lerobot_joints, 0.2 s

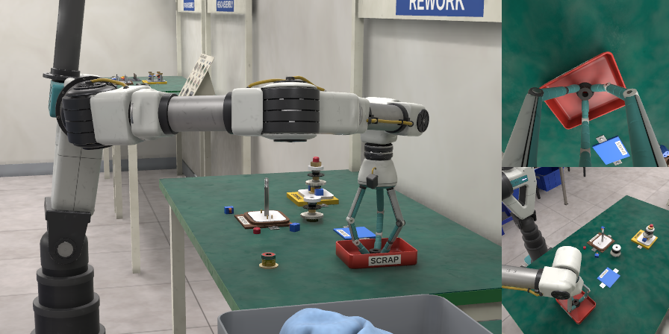R joints 104 40 -104 76 -83 82 97, 645 -194 20, 0 1 -100, -48 88 1, 27, tips 0 -20 199, 16 10 200, -18 10 200. Torso joints 249. Camera -47 -1779 533, 25 95 -19, 97 -26 0
{"j1.pos": 103.6, "j2.pos": 39.8, "j3.pos": -103.6, "j4.pos": 76.2, "j5.pos": -83.2, "j6.pos": 81.6, "j7.pos": 96.9, "grip.pos": 15, "thumb_x.pos": 0.0, "thumb_y.pos": -19.9, "thumb_z.pos": 199.3, "index_x.pos": 16.5, "index_y.pos": 9.9, "index_z.pos": 200.1, "middle_x.pos": -17.9, "middle_y.pos": 10.0, "middle_z.pos": 199.8, "t1.pos": 248.6}

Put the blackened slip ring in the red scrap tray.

{"j1.pos": 105.1, "j2.pos": 40.1, "j3.pos": -103.0, "j4.pos": 76.9, "j5.pos": -82.6, "j6.pos": 83.2, "j7.pos": 97.2, "grip.pos": 18, "thumb_x.pos": 0.0, "thumb_y.pos": -22.9, "thumb_z.pos": 199.3, "index_x.pos": 18.2, "index_y.pos": 10.6, "index_z.pos": 199.4, "middle_x.pos": -19.5, "middle_y.pos": 10.9, "middle_z.pos": 199.1, "t1.pos": 248.6}
